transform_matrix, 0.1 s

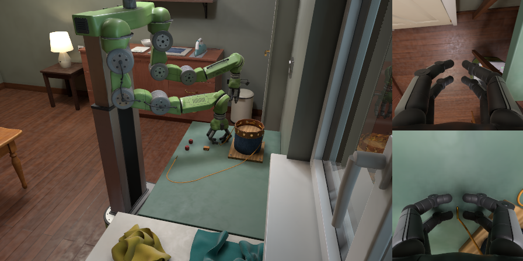R 460 68 800, 0 0 -100, 83 56 0, 17, tips 18 -16 131, 18 16 131, -18 17 131, -18 -17 131. L 442 452 891, 0 0 -100, 0 -100 0, 14, tips 19 15 146, 18 -15 147, -18 -16 146, -18 16 147. Base. Camera 818 -1249 1638, -30 82 -49, 94 35 0
right matrix: -0.556 0.831 0.004 0.460 0.831 0.556 -0.002 0.068 -0.004 0.002 -1.000 0.800; gripper: 0.017; thumb: 0.018 -0.016 0.131; index: 0.018 0.016 0.131; middle: -0.018 0.017 0.131; ring: -0.018 -0.017 0.131
left matrix: 1.000 -0.001 -0.002 0.442 -0.001 -1.000 0.000 0.452 -0.002 0.000 -1.000 0.891; gripper: 0.014; thumb: 0.019 0.015 0.146; index: 0.018 -0.015 0.147; middle: -0.018 -0.016 0.146; ring: -0.018 0.016 0.147
base: 0.000 0.000 0.000

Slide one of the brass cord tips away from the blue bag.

right matrix: -0.497 0.868 0.003 0.461 0.868 0.497 -0.003 0.071 -0.004 0.001 -1.000 0.800; index: 0.018 0.017 0.131; ring: -0.018 -0.016 0.131
left thumb: 0.019 0.015 0.147
